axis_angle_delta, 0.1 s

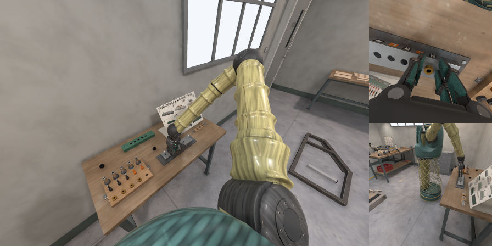R 591 -360 880, 18 1 -98, -2 100 0, 34. Base. Camera 115 -57 1607, 57 -51 -64, -66 -75 0

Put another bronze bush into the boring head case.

position: 0.0 0.2 3.4; rotation: 0.88 0.48 0.02 0.2
base: 0.0 0.0 0.0
